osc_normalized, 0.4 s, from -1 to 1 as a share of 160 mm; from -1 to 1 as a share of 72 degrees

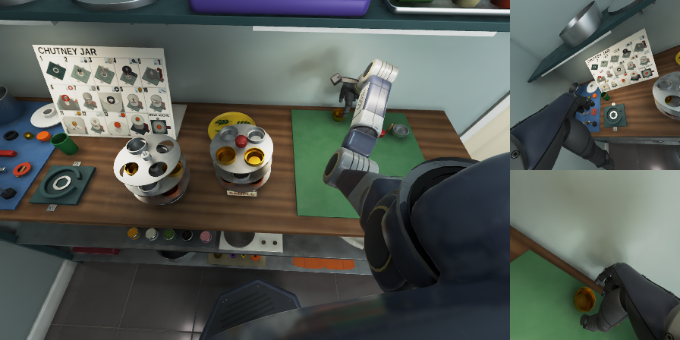R 579 -579 76, 0 1 -100, 89 -45 0, 43, tips 15 7 125, 15 86 125, 6 44 74, -10 40 66, -22 40 59. L 485 366 394, 0 0 -100, -100 0 0, 96, tips 15 12 123, 21 -106 124, 4 -106 125, -13 -107 122, -28 -104 102. Base. Head -22 57. Camera 99 -27 655, 50 -21 -84, -38 -92 0

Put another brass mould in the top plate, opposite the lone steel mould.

[0.009, -0.040, -0.079, -0.001, -0.001, -0.008, 0.11, 0.000, 0.000, 0.000, 0.000, 0.000, 0.000, 0.000, 0.000, 0.000, 0.000, 0.000, 0.000, 0.000, 0.000, 0.000, 0.000, 0.000, 0.000, 0.000, 0.000, 0.000, -1.00, 0.000, 0.000, 0.000, 0.000, 0.000, 0.000, 0.000, 0.000, 0.000, 0.000, 0.000, 0.000, 0.000, 0.000, 0.000, 0.000, 0.000, 0.000, 0.000, 0.000]
